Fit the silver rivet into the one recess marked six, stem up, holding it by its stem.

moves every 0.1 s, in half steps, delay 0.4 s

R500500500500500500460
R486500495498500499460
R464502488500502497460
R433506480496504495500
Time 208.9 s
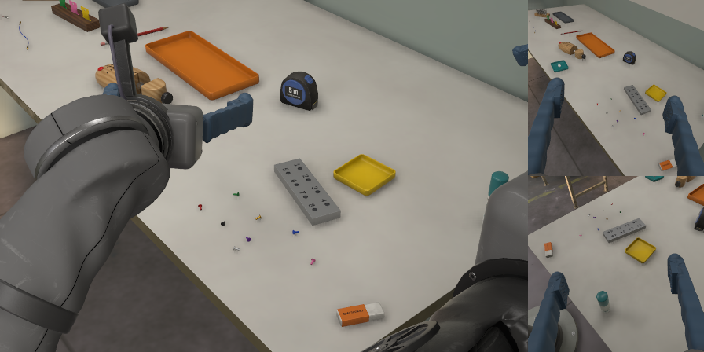C536 R590623466416554509503488599124e692617398 L475592410510536593599505487124e435616289

R406510472496506492460
R387514468494508491460
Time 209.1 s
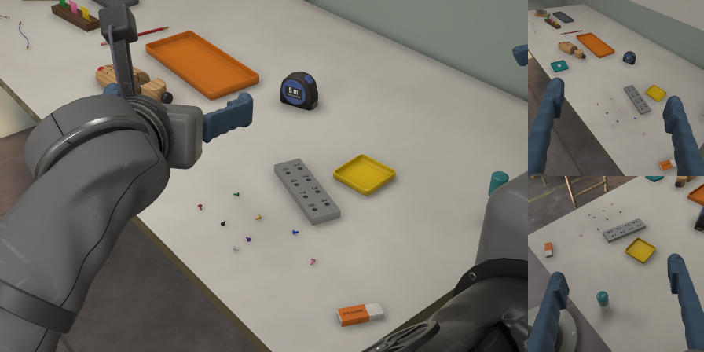C536 R590623466416554509503488599124e692617398 L475592410510536593599505487124e435616289

R379518465494508491460
R391518469496508492460e478422586
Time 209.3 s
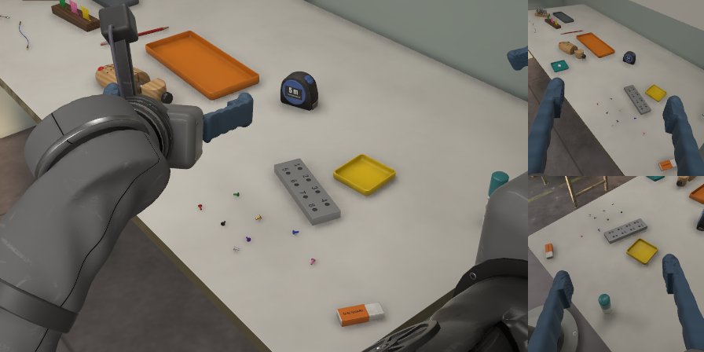C536 R584624464417555509503489599087e692616401 L475592410510536593599505487124e435616289

R412518474498506493460e480416577
R432518481498506496473e473444562
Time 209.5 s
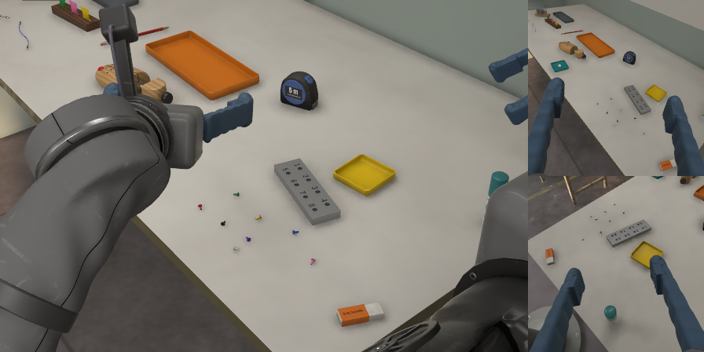C536 R578624463419557509505490599084e691614403 L475592410510536593599505487124e435616289

R440518483498504496500e461498549
R430524483496504495500e434568545
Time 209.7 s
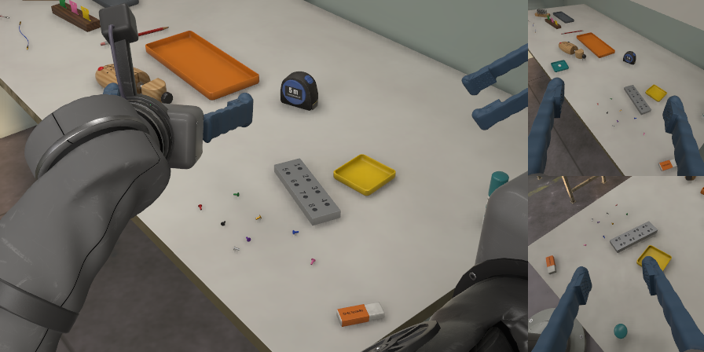C536 R565627459421561510507492599044e689606415 L475592410510536593599505487124e435616290

R408532479495506494500e404598555
R390540477496508492500
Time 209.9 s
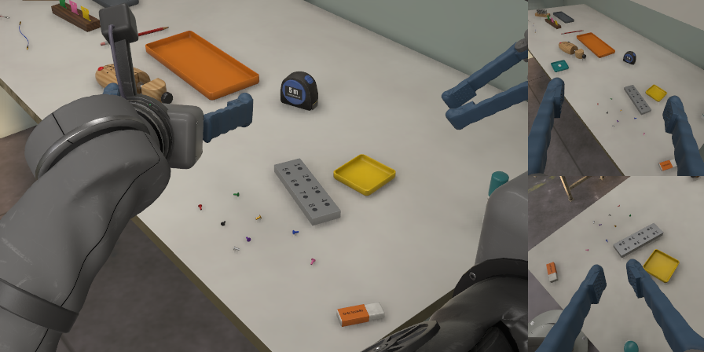C536 R558628457423562511509492599017e686599421 L475592410510536593599505487124e435616290

R382546474496508492500
R384552476496508489500
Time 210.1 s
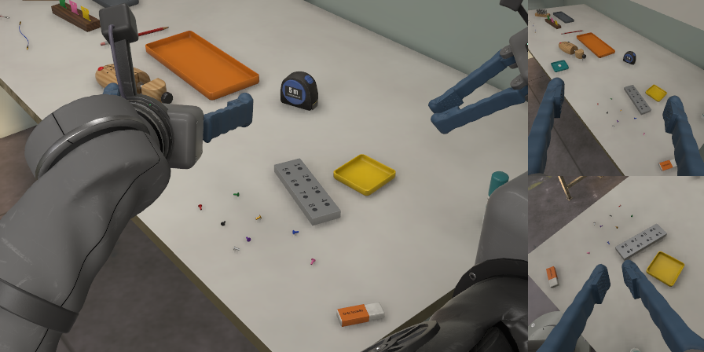C536 R555629456423563512510493599017e685599423 L475592410510536593599505487124e435616290

R387556478496508489500
R387562481496508489500
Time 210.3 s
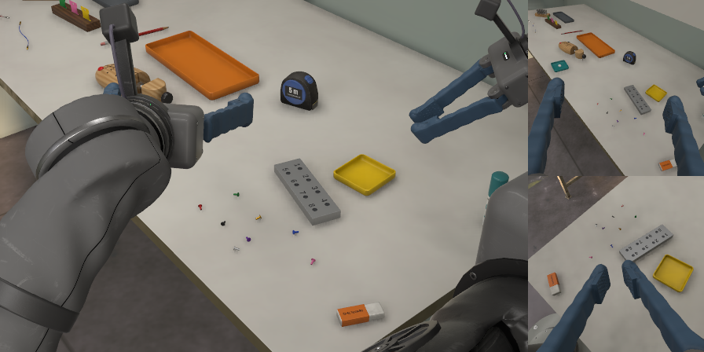C536 R544634454425565512512495599017e672612430 L475592410510536593599505487124e435616290

R392566481494508491500
R395570484494508491500
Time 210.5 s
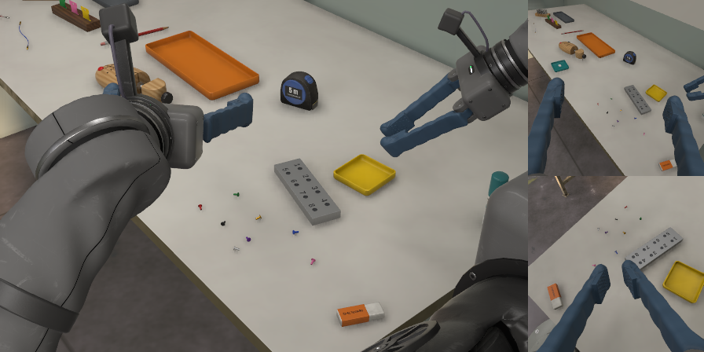C536 R534638452427568513514496599017e660620434 L475592410510536593599505487124e435616290

R396574485494508491500
R407570488497508490500
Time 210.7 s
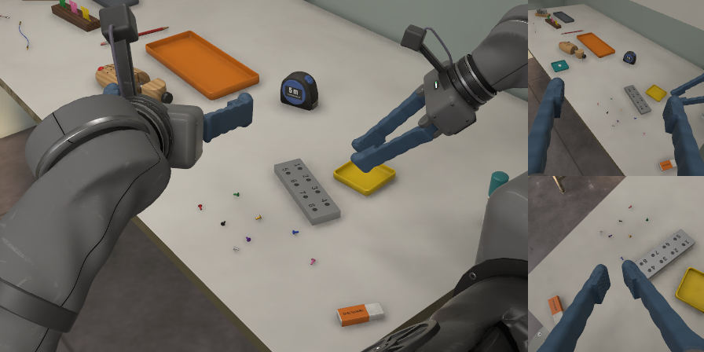C536 R524643450430570513516497599017e648625437 L475592410510536593599505487124e435616290

R422562491498506493500
R442550494498504493500e440510500
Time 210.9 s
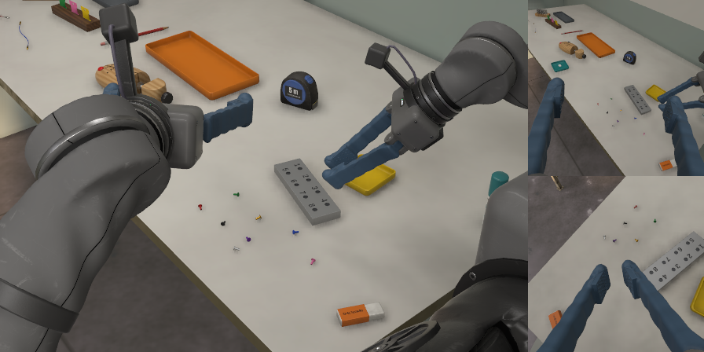C536 R515649448432572514518498598017e638630438 L475592410510536593599505487124e434616290

R460536497498504496500e461498506
R476522499e478494506
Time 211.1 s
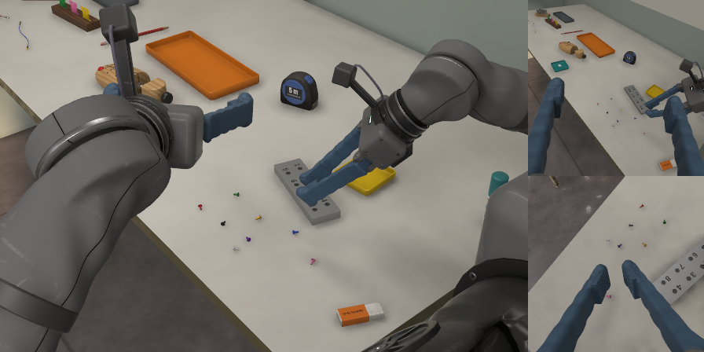C536 R506655447435574514520499598017e628633438 L475592410510536593599505487124e434616290

R488510499
hold
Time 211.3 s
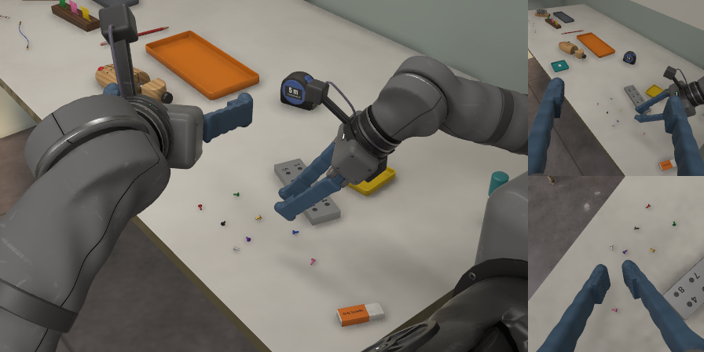C536 R500660447437576514521500598017e622635437 L475592410510536593599505487124e434616290

hold
R497502500
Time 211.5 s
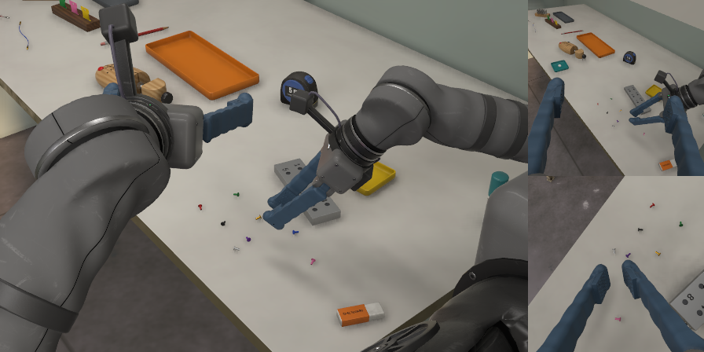C536 R498662446437577515522500597017e620634438 L475592410510536593599505487124e434616290

R485506504498498496500
R465514506499496492500e458480516
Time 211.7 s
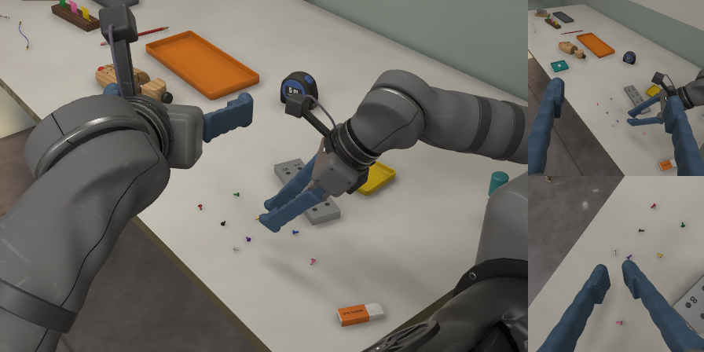C536 R497663446437577515523500597017e619634438 L475592410510536593599505487124e435616289

R444524511498494486500e431458529
R432534514496492482500e415446534
R435538514496492482500e416454522
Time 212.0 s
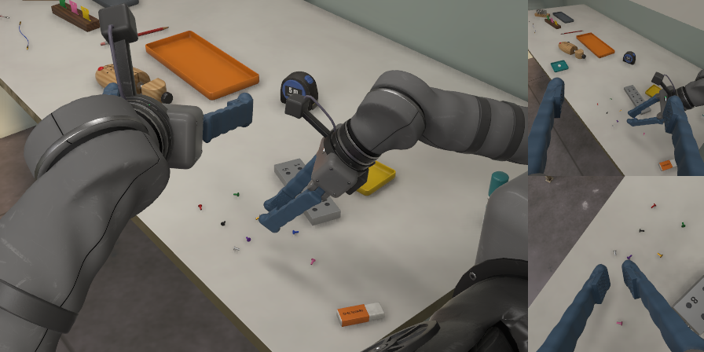C536 R497663446437577515523500597017e618634438 L475592410510536593599505487124e435616289

R447538511496492485500
R465532506498494489500
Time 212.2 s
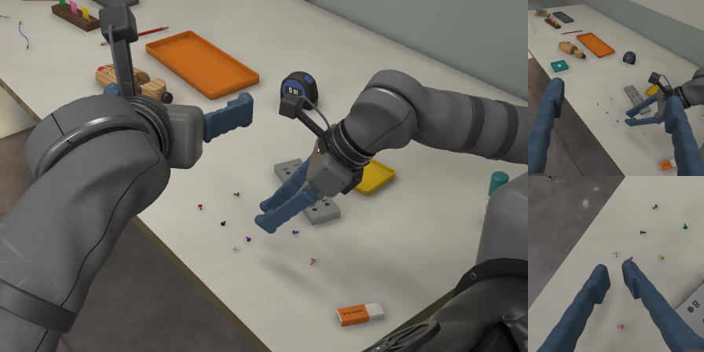C536 R495664447439578514522500598017e616633439 L475592410510536593599505487124e435616289

R478524506
R489514502500498497500
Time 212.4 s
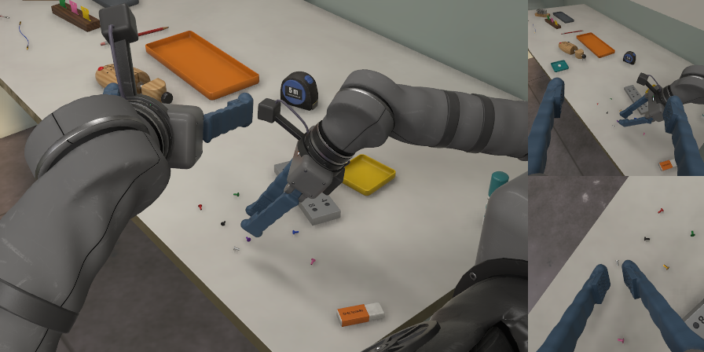C536 R487668448444582511519500598017e605626443 L475592410510536593599505487124e435616290

R494508501
hold
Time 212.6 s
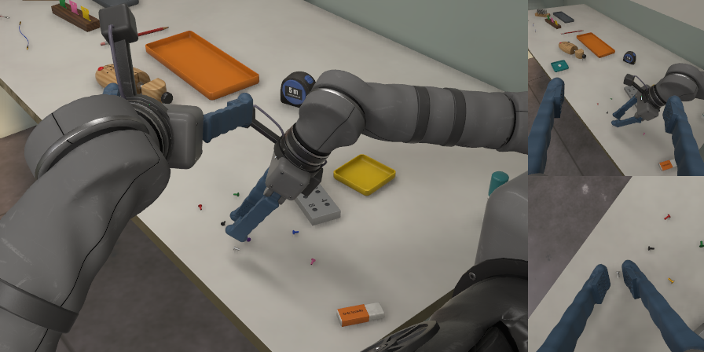C536 R484670449447584509517500599017e602625443 L475592410510536593599505487124e435616290

hold
hold
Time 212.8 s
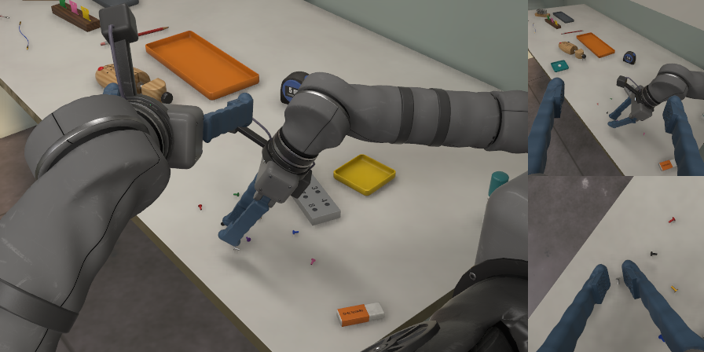C536 R482673449449585508516500599017e598625443 L475592410510536593599505487124e434616290

R500500500500500500483
R500504500
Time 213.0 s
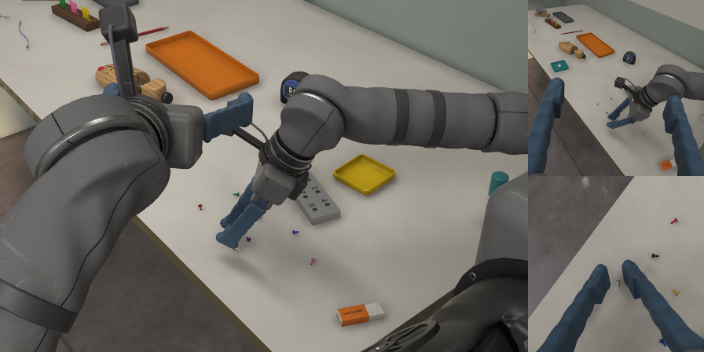C536 R481674449449586508515500599017e597625442 L475592410510536593599505487124e435616289

R499508502e499492504
R499510502e500488507
R500510503e501488508
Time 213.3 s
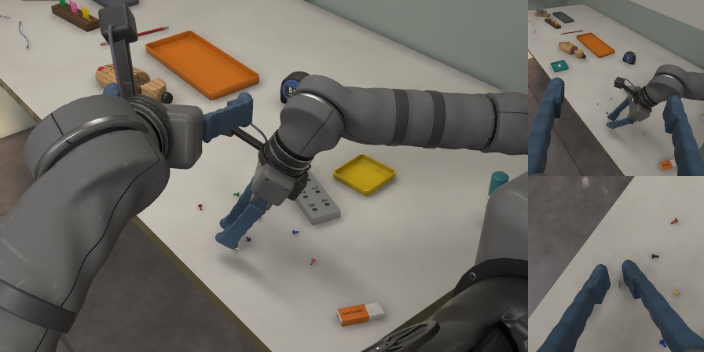C536 R481674449449586508515500599017e597625442 L475592410510536593599505487124e434616289

R502512501
R502512501
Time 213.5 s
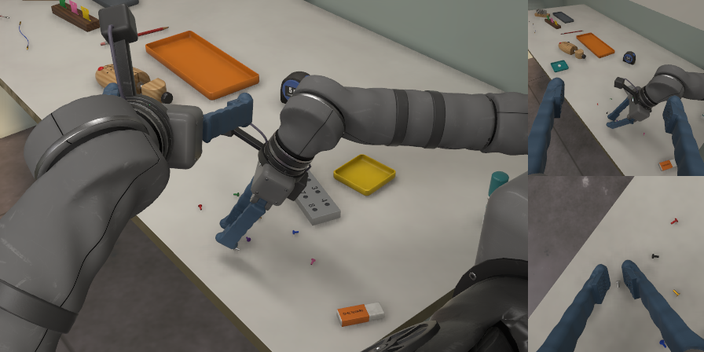C536 R481674449449586508515500599000e597625442 L475592410510536593599505487124e434616289

R500510500
R500508500
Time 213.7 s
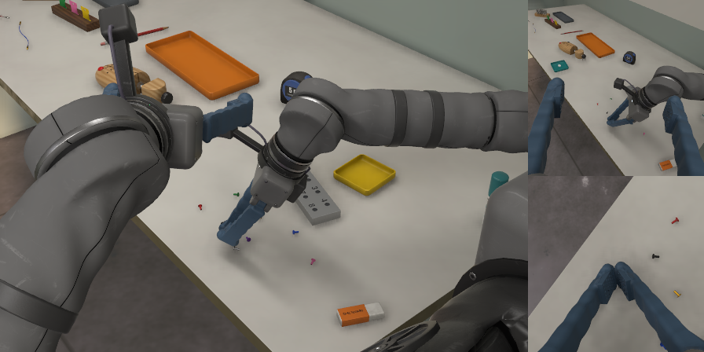C536 R481675450449586508515500599000e597624443 L475592410510536593599505487124e435616289

R498506499
R500506500
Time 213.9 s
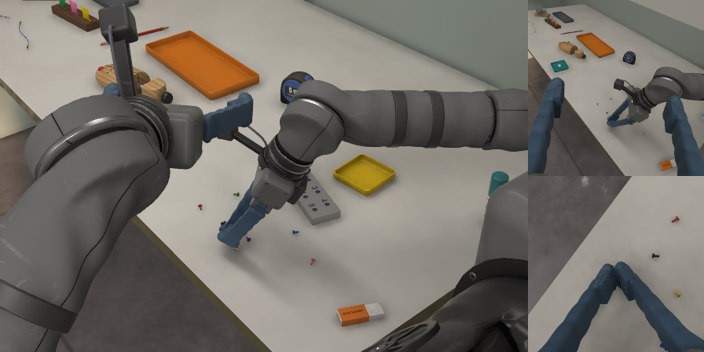C536 R481676450449586508515500599000e598624443 L475592410510536593599505487124e435616289

R500506500
hold
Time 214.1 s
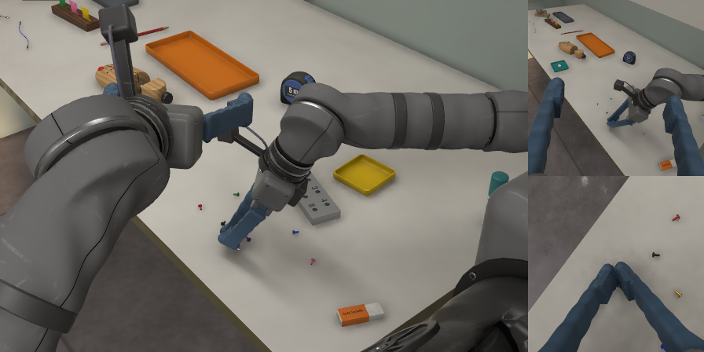C536 R481677450449586508515500599000e598624443 L475592410510536593599505487124e435616289

R500506500
R500508500
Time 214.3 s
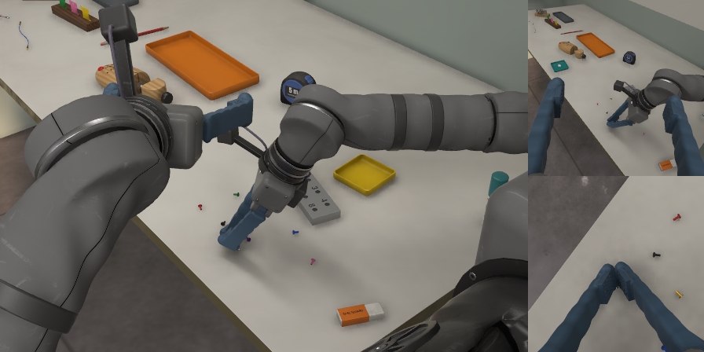C536 R481677450449586508515500599000e598624443 L475592410510536593599505487124e435616289

R500500500
hold
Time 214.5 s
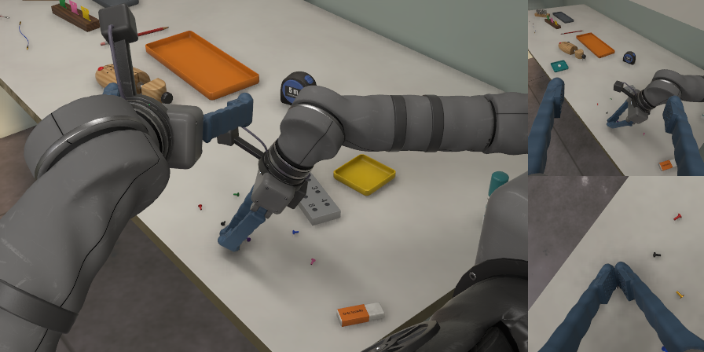C536 R481678450449586508515500599000e598624443 L475592410510536593599505487124e435616289

hold
hold
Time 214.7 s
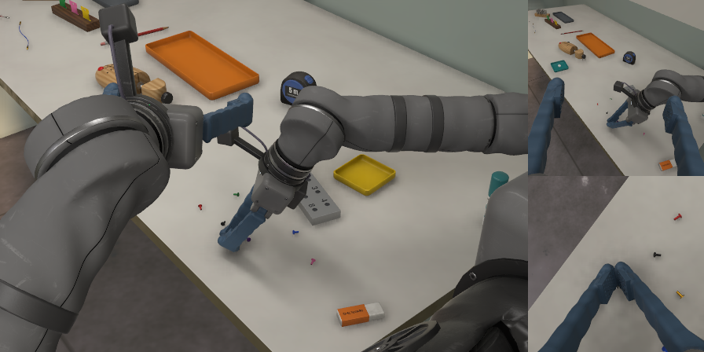C536 R481678450449586508515500599000e598624443 L475592410510536593599505487124e435616289

hold
hold
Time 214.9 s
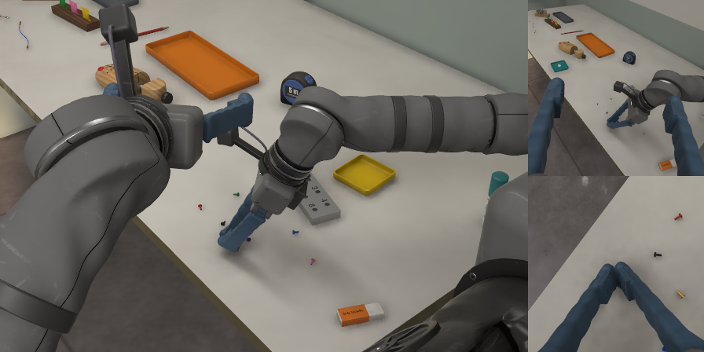C536 R481678450449586508515500599000e597624443 L475592410510536593599505487124e435616289

R500502500
hold
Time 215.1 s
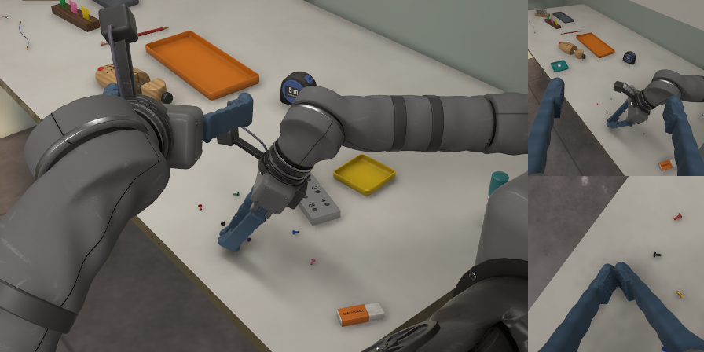C536 R481678450449586508515500599000e597624443 L475592410510536593599505487124e435616289

R497504500
R494504501
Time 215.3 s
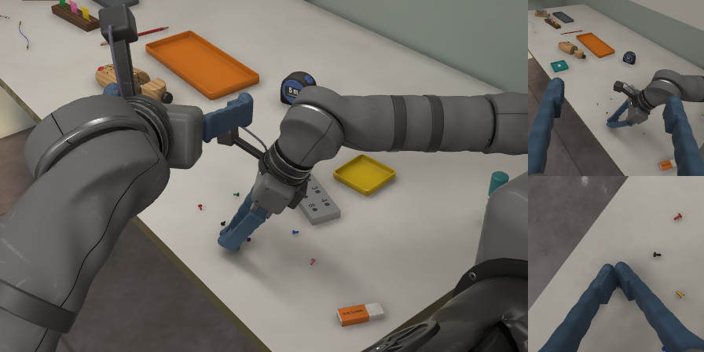C536 R481678450449586508515500599000e597624443 L475592410510536593599505487124e435616289

R493504502
R493504502
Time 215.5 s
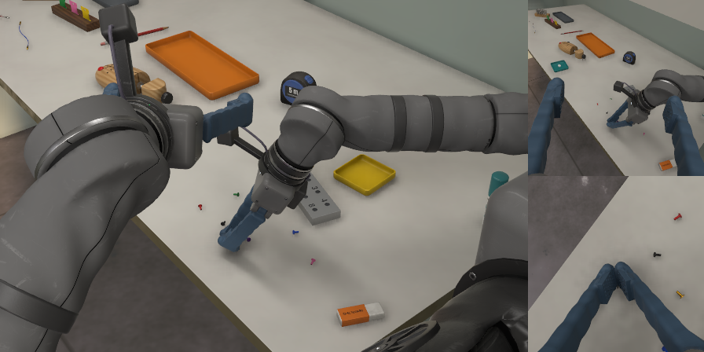C536 R481678450449586508515500599000e597624443 L475592410510536593599505487124e435616289

R493504502
R493502500
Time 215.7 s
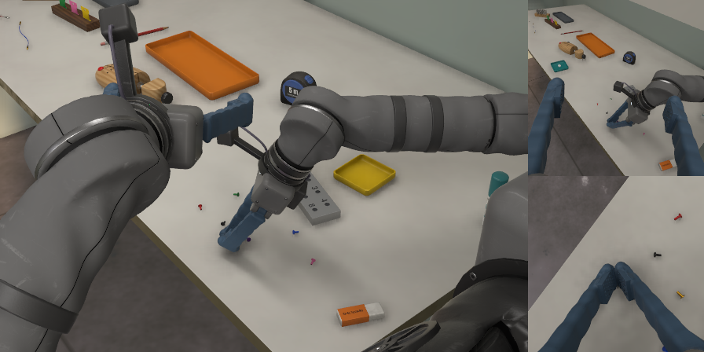C536 R480678450449586508515500599000e597624443 L475592410510536593599505487124e435616289

R493504500
R494502501500500500511
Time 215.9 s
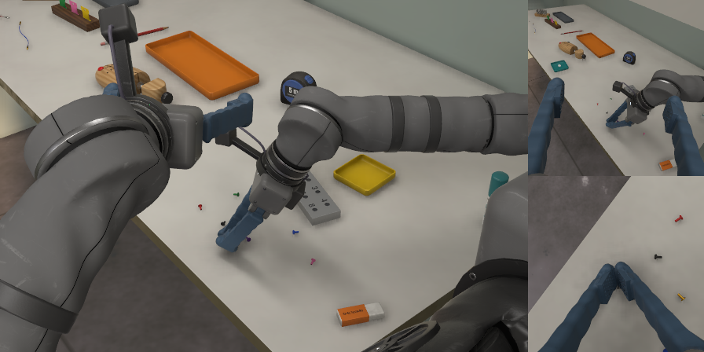C536 R480678450449586508515500599000e597624442 L475592410510536593599505487124e435616289

R496502499
hold
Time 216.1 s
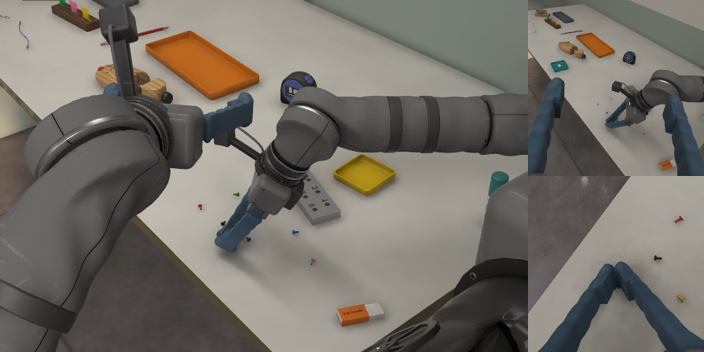C536 R479678450449586508515500599000e596624442 L475592410510536593599505487124e435616289

hold
hold
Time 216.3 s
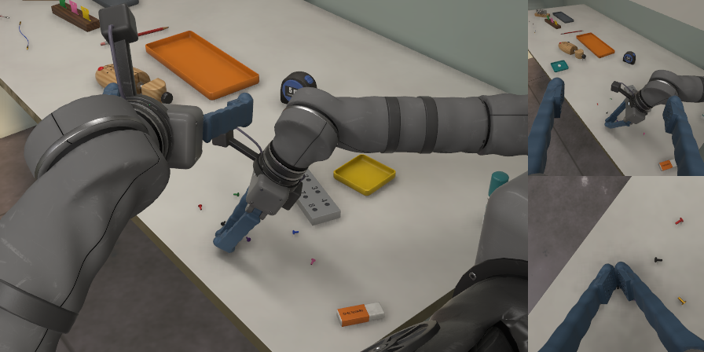C536 R479678450449586508515500599000e595624442 L475592410510536593599505487124e435616289

R499502502
hold
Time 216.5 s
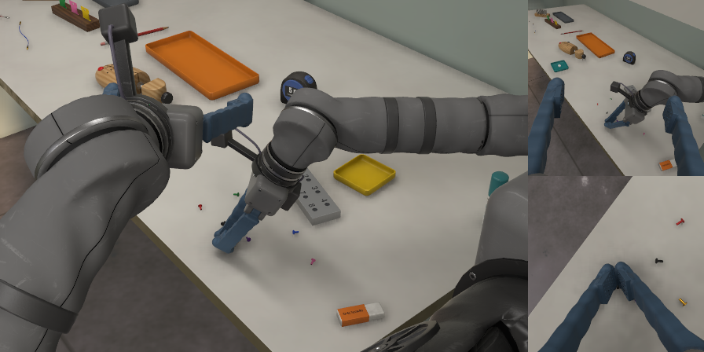C536 R478679450449586508515500599008e595624442 L475592410510536593599505487124e435616289

R499498502
R500496503
R500494500
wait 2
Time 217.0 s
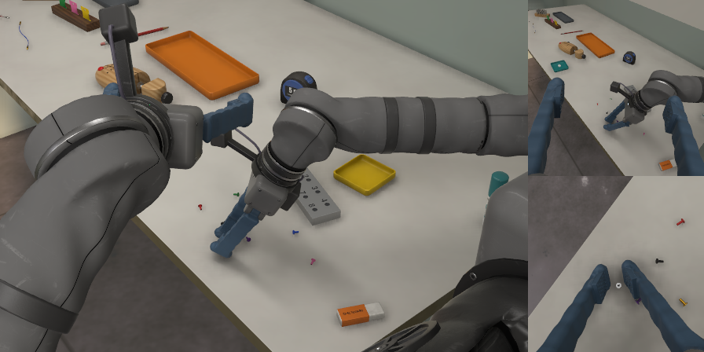C536 R478678450449586508515500599017e595624442 L475592410510536593599505487124e435616289

R500500500
hold
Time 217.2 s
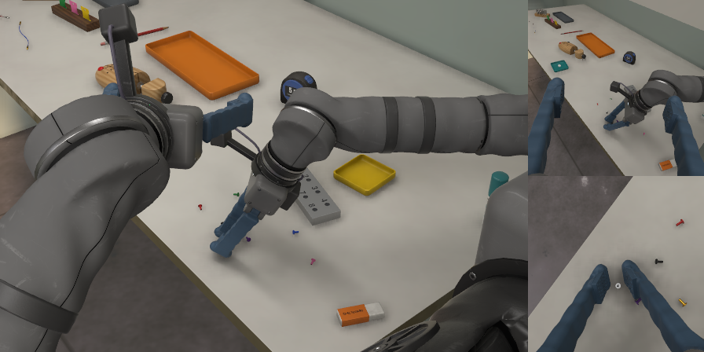C536 R478678450449586508515500599017e595624442 L475592410510536593599505487124e435616289

hold
R503502500500500497500
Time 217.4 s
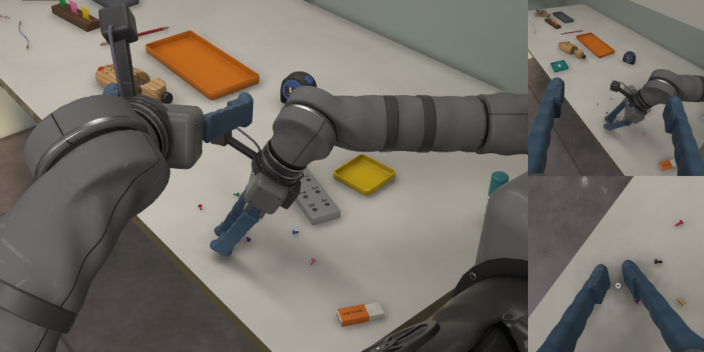C536 R478678450449586508515500599017e595624442 L475592410510536593599505487124e434616289

R508502499500500490500
R508502499498500489500
R506502499
R504504501
R502504501
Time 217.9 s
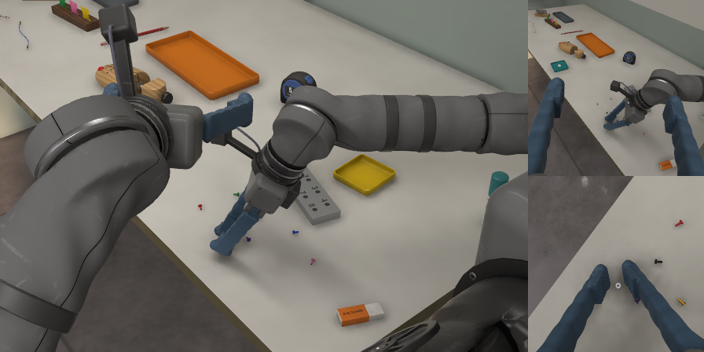C536 R479678450450586508515500599017e595623443 L475592410510536593599505487124e435616289

R500504500
R500504500
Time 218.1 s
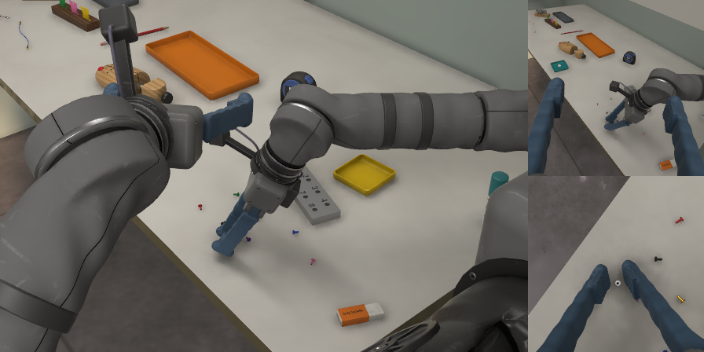C536 R479678450453588507515500599017e594622443 L475592410510536593599505487124e435616289

R500506500
hold
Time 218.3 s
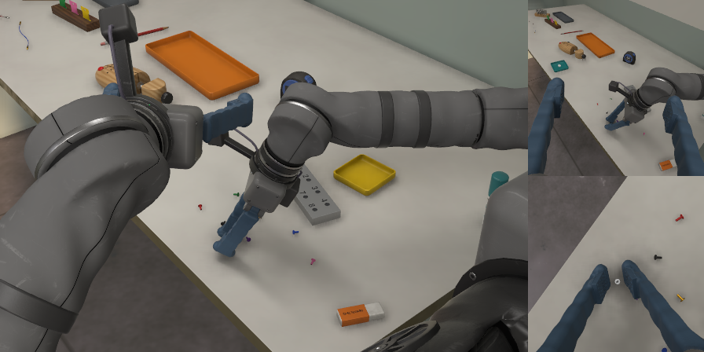C536 R480678450453588507515500599017e594622443 L475592410510536593599505487124e435616289

R500500500
hold
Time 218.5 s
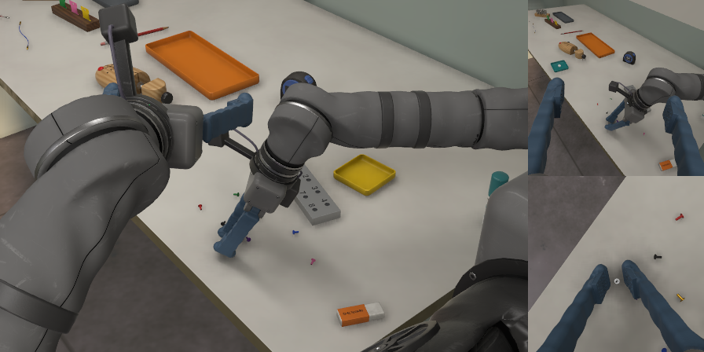C536 R480679450453588507515500599017e594622443 L475592410510536593599505487124e435616289

hold
hold
hold
hold
R500500500500500500492
R500500500500500500490
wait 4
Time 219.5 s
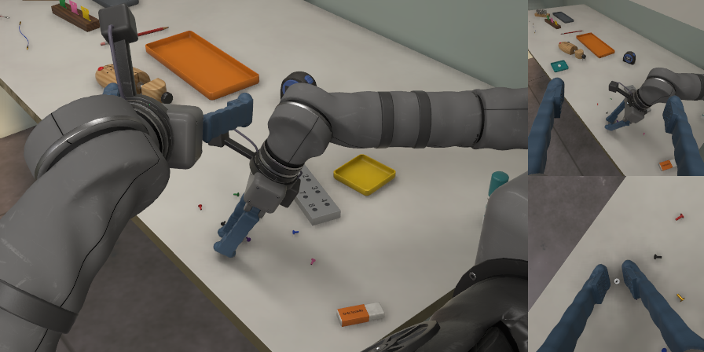C536 R480679450454588507515500599017e594622443 L475592410510536593599505487124e435616289

R500500500500500500495
hold
